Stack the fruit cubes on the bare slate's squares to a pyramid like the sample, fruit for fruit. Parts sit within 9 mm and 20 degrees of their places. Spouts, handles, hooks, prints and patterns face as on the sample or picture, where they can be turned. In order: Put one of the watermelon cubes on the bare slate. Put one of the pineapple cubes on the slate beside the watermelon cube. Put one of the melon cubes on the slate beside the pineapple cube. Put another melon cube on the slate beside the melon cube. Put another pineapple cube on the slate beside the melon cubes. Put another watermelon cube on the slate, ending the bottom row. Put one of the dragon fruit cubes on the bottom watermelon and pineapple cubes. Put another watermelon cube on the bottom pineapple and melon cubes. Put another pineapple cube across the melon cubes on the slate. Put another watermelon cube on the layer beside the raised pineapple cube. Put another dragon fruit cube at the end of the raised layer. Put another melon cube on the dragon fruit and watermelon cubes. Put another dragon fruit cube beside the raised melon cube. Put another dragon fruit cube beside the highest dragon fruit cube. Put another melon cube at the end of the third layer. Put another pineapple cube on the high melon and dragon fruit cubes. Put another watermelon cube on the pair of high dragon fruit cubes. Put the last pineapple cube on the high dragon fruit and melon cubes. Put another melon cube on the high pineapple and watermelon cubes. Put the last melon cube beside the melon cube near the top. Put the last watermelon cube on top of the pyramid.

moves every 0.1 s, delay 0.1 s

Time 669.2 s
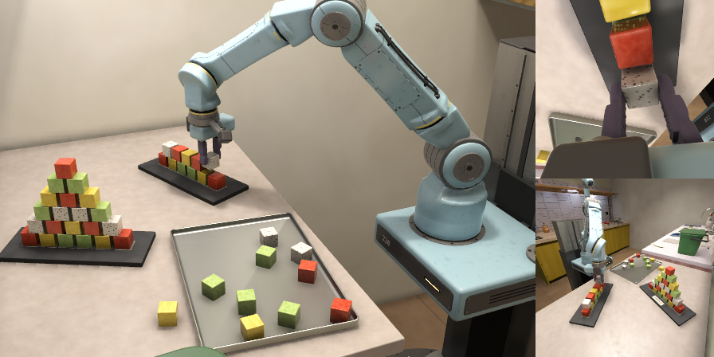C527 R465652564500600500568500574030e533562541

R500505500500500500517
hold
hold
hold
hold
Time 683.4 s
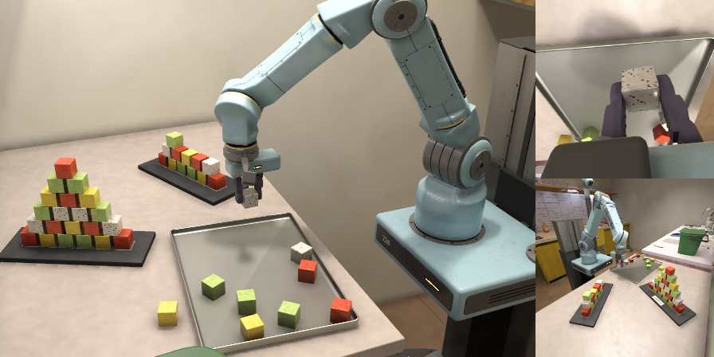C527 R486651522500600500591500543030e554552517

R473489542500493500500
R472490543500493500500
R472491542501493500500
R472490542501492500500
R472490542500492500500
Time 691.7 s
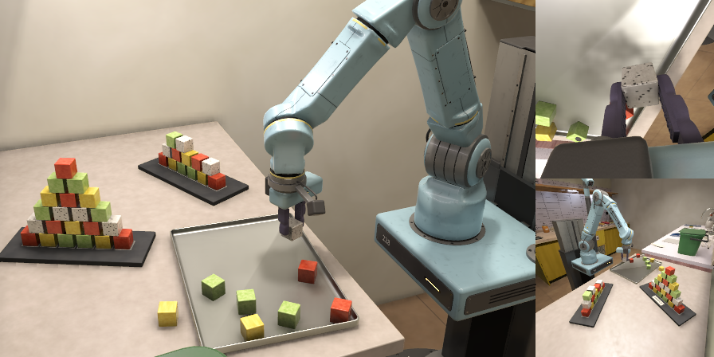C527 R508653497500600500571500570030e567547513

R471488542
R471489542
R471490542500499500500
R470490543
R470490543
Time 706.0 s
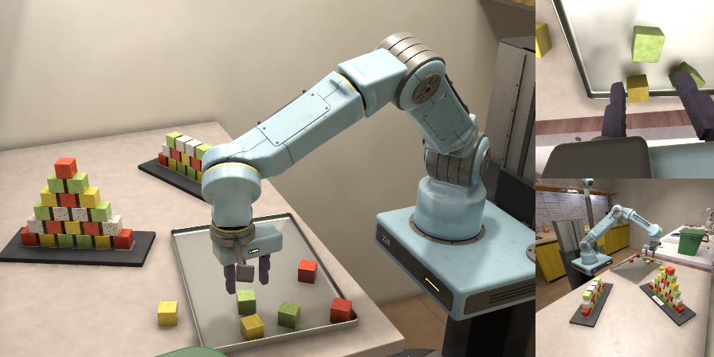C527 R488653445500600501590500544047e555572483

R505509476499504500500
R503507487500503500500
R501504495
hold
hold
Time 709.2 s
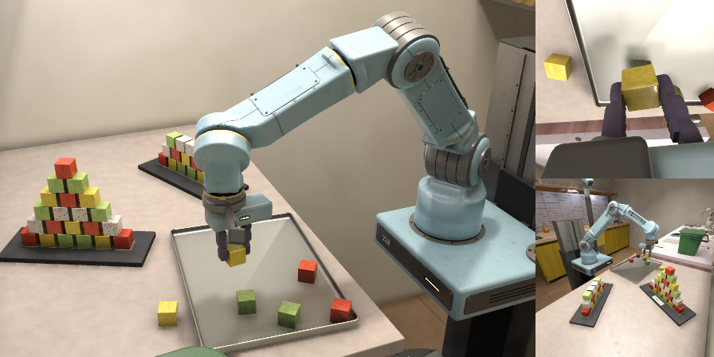C527 R482645464500600500588500547030e553565493

R484491552500496500500
R484492552501496500500
R483492551501497500500
R483492551500497500500
R484492552500496500500
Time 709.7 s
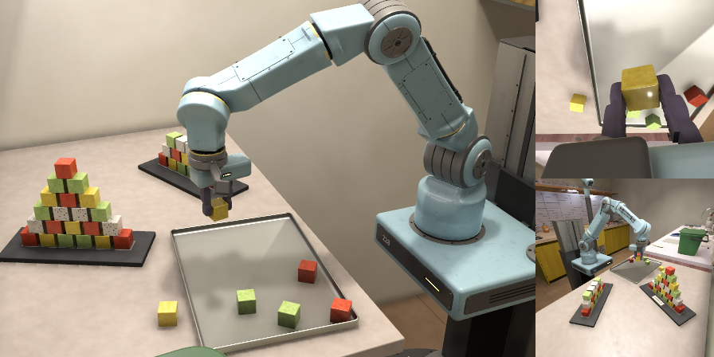C527 R473641492500600500585500553030e548560507

R484493552500496500500
R483494552501496500500
R483494552501496500500
R483494551500496500500
R483494552500496500500
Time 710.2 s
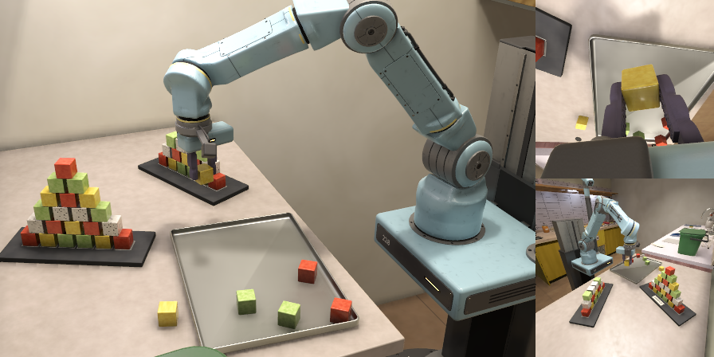C527 R464637520500600500580500560030e542559520

R484494552500496500500
R483494552500496500500
R483494552500496500500
R483495552501496500500
R484495552501496500500
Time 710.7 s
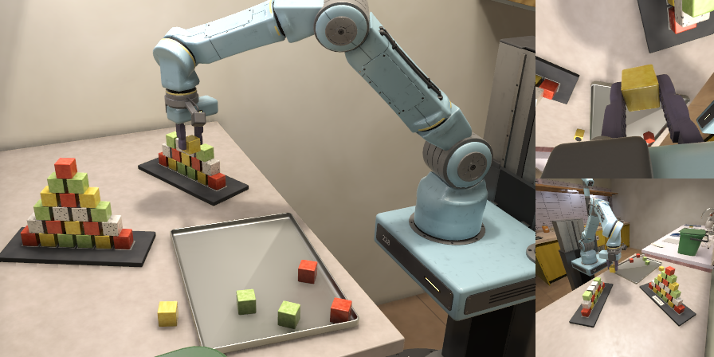C527 R455634549500600500575500566030e533562534

R484496552500496500500
R484496550500497500500
R485497544500497500500
R488499536500496501500
R492502525500496501500
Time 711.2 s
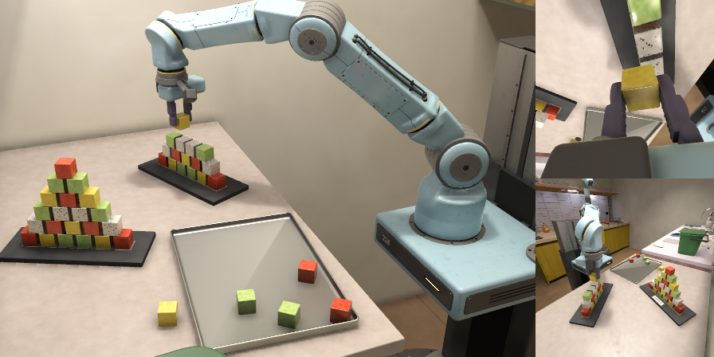C527 R447631576501600500571500571030e524571550

R496504513
R498503504500499500500
hold
hold
hold
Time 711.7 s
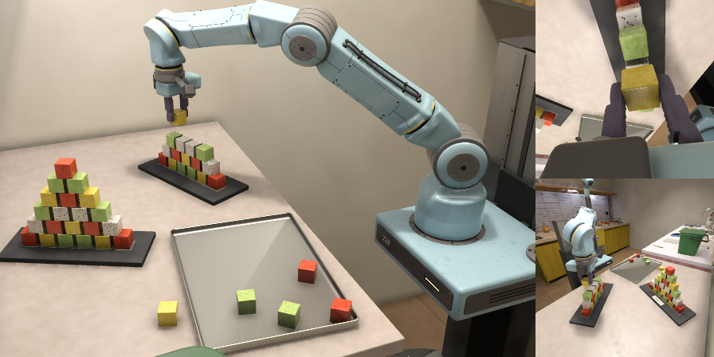C527 R444632583500600500568500574030e521575555

R500500500
R500501500
R500507500
R500513499
R500517499
R500517500
R500512500
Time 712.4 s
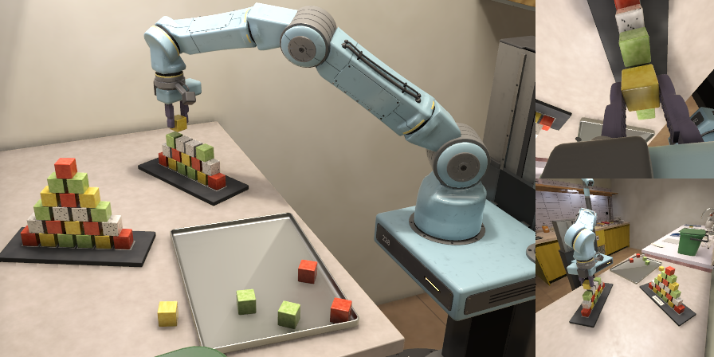C527 R444637583500600500568500574030e521576555

R500507500500500500516
R500503500
hold
hold
hold
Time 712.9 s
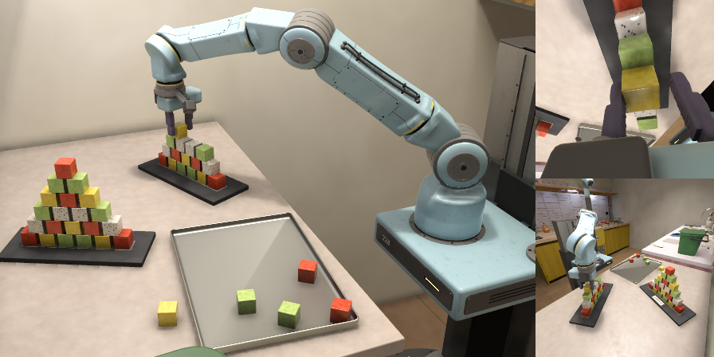C527 R444641583500600500568500574046e520576555

hold
R500495499
R499488497
R501480491500498500500
R505476482500497500500
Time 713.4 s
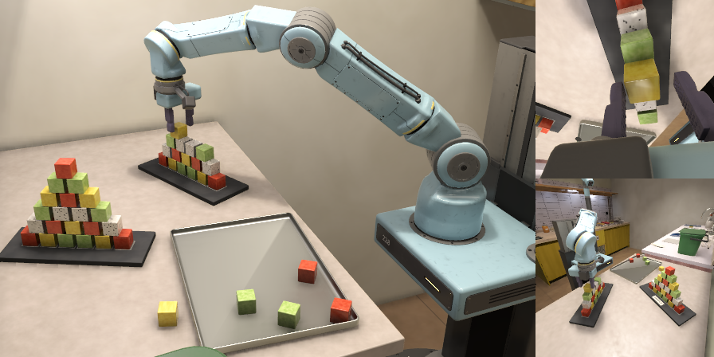C527 R444638582500600500567500574046e520576555

R515481468500496500500e517478477
R524490458500495500500
R529499453500495500500
R531504454500495500500
R531507454500495499500
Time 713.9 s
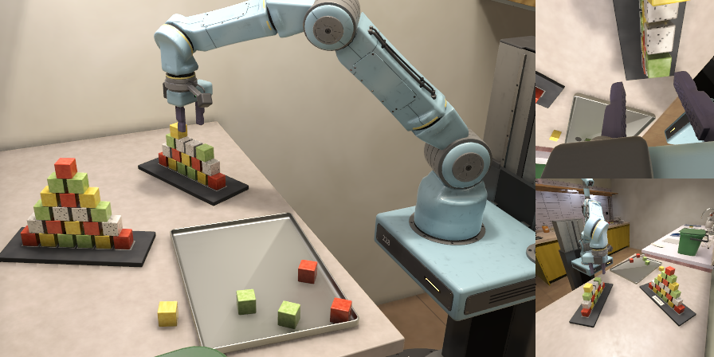C527 R455632562499600500561500579046e531564543

R531508454500495499500
R531509455500494500500
R531510455500494500500
R531510455500495500500
R531511455500495500500
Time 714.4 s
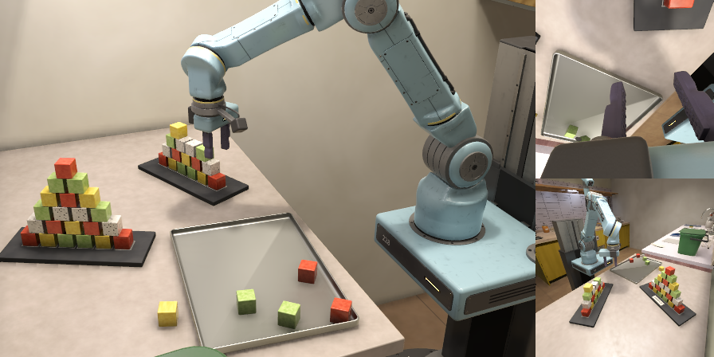C527 R472636537500600500552500585046e546553532

R531511455500495499500
R531511455500495499500
R530512455500494500500
R531512456500494500500
R531512455500495500500
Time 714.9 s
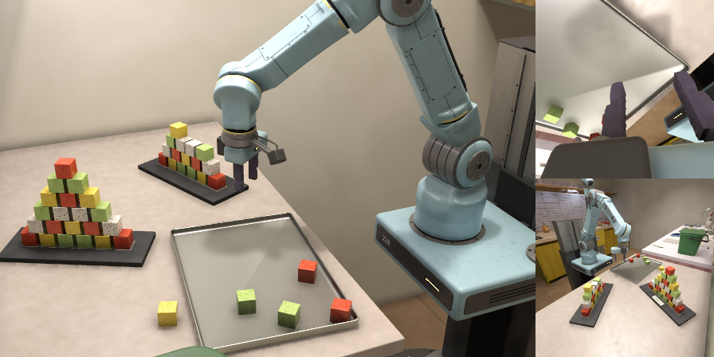C527 R489643513499600500544500590046e557548524

R531512455500495500500
R531512456500495500500
R531513455500495499500
R530513456500494499500
R530514456500494500500
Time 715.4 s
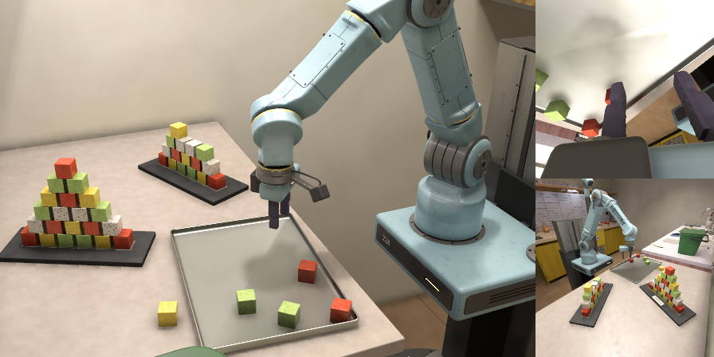C527 R506649489500600500535500594046e564547516

R527513462499495500500
R522511469499495500500
R514510480500496500500
R507508489500496500500
R503505496
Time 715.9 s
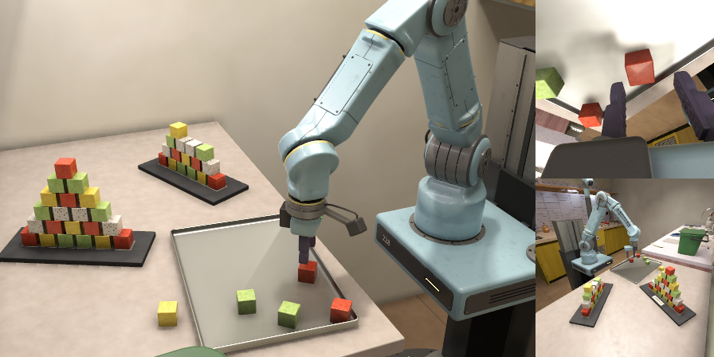C527 R517656472500600500526500597046e568549507

hold
hold
hold
R499507501500501500500
R498513501
R498517502
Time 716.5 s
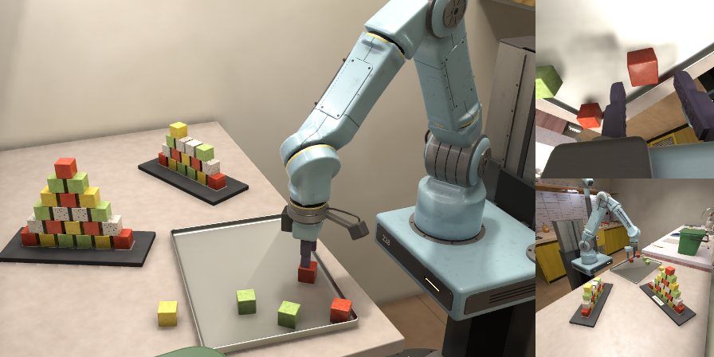C527 R518658472500600500525500597046e567550506

R500516502500501500500
R501513502
R500508502
R500503502
hold
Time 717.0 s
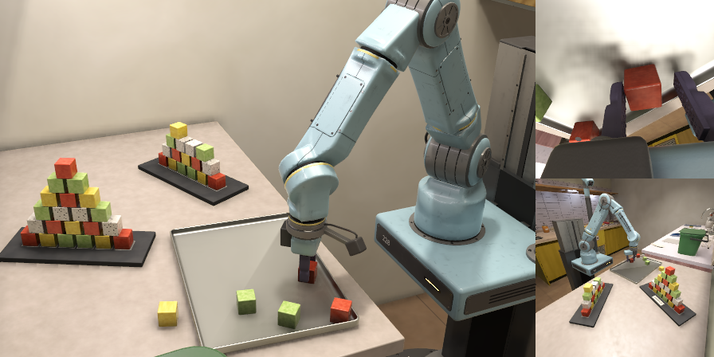C527 R517665473500600500526500596046e564553503

hold
R500500500500500500483
hold
hold
hold
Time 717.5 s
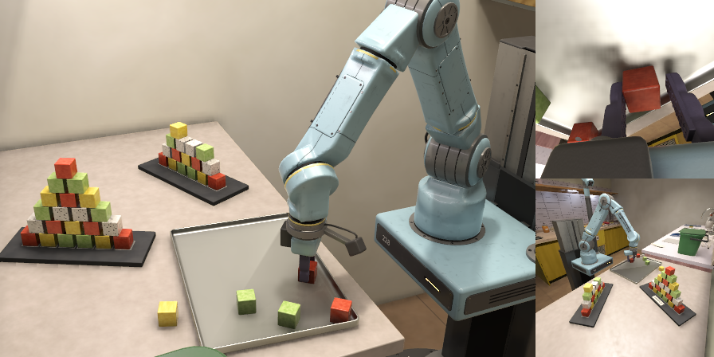C527 R518665473500600500526500596033e563553503

hold
hold
R500495500
R499488502
R494480509500501500500
R489476518500503500500
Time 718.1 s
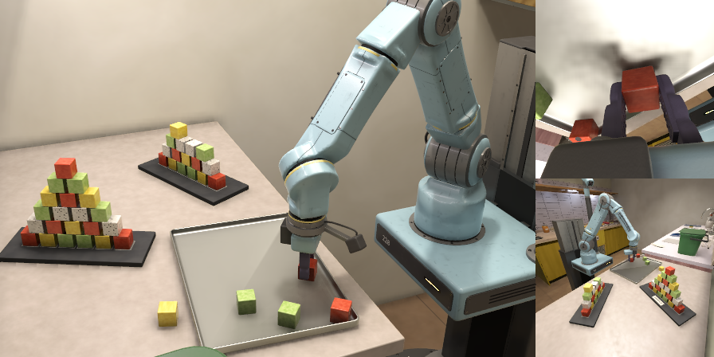C527 R517663473500600500526500596030e564552504

R481476530500504500500
R475479540500505500500
R471482545500506500500
R470484546500506500500
R470486546500505500500
